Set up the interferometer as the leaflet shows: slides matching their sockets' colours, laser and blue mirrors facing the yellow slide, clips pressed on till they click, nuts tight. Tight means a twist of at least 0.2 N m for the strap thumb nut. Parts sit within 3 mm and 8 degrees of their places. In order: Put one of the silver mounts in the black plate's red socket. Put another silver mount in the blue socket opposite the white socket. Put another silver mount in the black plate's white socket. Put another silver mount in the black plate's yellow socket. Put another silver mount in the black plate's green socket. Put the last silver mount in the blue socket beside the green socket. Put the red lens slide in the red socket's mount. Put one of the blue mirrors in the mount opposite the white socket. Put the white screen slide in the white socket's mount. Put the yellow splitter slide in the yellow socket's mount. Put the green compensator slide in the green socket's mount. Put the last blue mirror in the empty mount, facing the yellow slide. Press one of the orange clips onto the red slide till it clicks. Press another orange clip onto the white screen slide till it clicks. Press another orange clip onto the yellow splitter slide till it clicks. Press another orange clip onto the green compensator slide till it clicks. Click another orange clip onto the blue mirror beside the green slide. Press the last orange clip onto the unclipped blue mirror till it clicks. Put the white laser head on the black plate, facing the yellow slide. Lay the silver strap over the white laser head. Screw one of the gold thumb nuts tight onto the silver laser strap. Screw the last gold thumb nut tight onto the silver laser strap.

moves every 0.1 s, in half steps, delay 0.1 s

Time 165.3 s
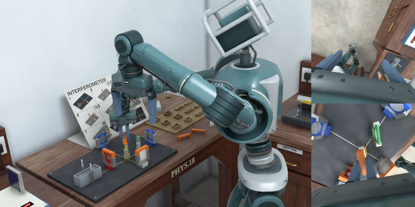C522 R449708671499600500600501505015e510662714 L475619528499600500417499556110e532599493

R500512500
R500512500
R500512500
R500510500
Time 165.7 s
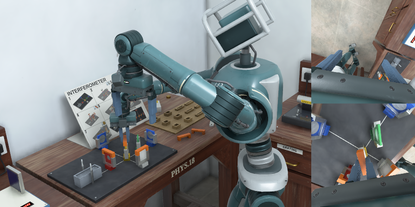C522 R449710671500600500600500505015e511663714 L475619528499600500417499556110e532599493

R500510500
R500510500500502500500
R500510500
R500510500
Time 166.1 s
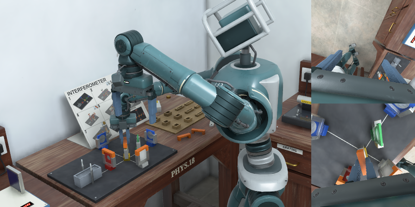C522 R449712671500600500600500504015e511663714 L475619528499600500417499556110e532599493

R500510500
R500510500
R500510500
R500514500
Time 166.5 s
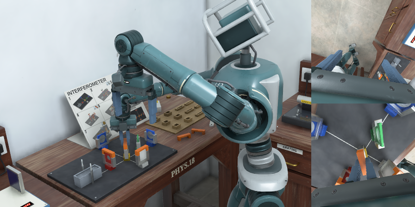C522 R449714671500600500600500504015e511664714 L475619528499600500417499556110e532599493

R500518500
R500524500
R500528500
R500530500
hold
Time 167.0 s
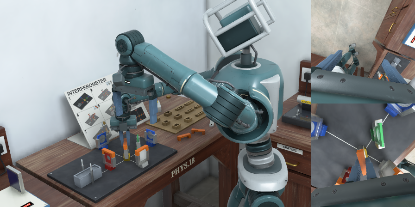C522 R449714671499600500600501504015e511664714 L475619528499600500417499556110e532599493

R496504502
R498504500
hold
R500504500
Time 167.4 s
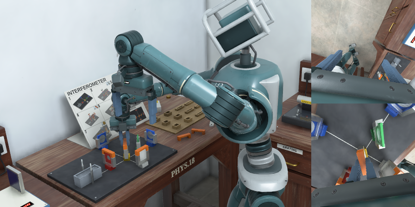C522 R448714671500600500600500504015e511664713 L475619528499600500417499556110e532599493

hold
hold
R500500500
hold
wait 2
